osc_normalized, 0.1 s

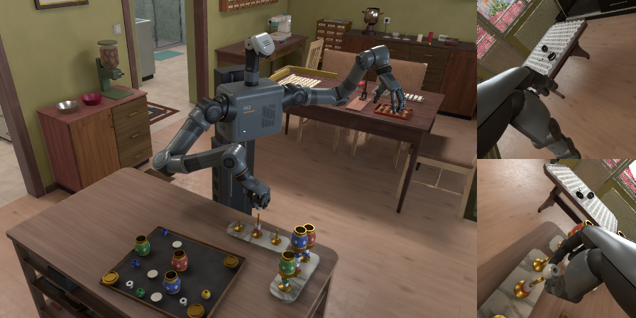R 470 -206 166, 0 0 -100, 76 64 0, 9, tips 17 28 123, 25 64 125, 6 45 64, -14 43 56. L 422 462 445, 0 0 -100, -100 0 0, 96, tips 17 13 122, 29 -106 123, 6 -107 125, -18 -107 121. Camera 1442 -857 1020, -76 43 -49, 49 87 2

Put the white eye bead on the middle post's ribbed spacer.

[0.001, -0.005, -0.015, 0.000, 0.001, 0.026, 1.00, 0.000, 0.000, 0.000, 0.000, 0.000, 0.000, 0.000, 0.000, 0.000, 0.000, 0.000, 0.000, 0.000, 0.000, 0.000, 0.000, 0.000, 0.000, -1.00, 0.000, 0.000, 0.000, 0.000, 0.000, 0.000, 0.000, 0.000, 0.000, 0.000, 0.000, 0.000]
